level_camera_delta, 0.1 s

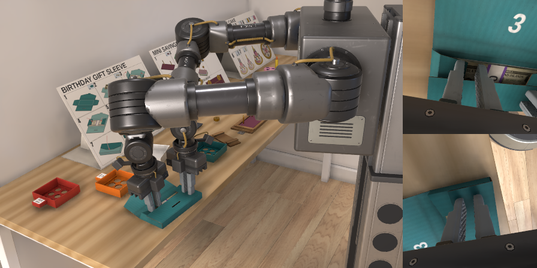R -64 704 1096, 1 100 -1, 80 -1 -60, 12. L -156 713 1032, 10 99 14, 59 -17 79, 16. Base. Camera 736, -2 43 90, 100 4 0

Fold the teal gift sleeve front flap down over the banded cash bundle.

R504501494499500498512 L499511497500500499501 B500500500
